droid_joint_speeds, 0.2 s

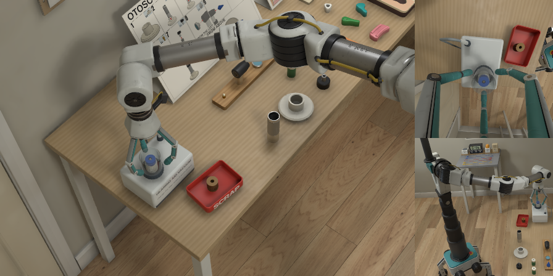R joints 72 41 -78 51 -101 81 71, 664 -337 909, 0 0 -100, -49 87 0, 64, tips 0 -38 199, 34 19 200, -33 19 199. Torso joints 463. Base. Camera 362 588 2350, 9 -57 -82, -99 -8 -6

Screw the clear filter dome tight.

[0.03, -0.01, -0.05, -0.05, 0.05, 0.00, -1.91, 0.63, 0.000, 0.000, 0.000, 0.000, 0.000, 0.000, 0.000, 0.000, 0.000, 0.000, 0.000, 0.000, 0.00]
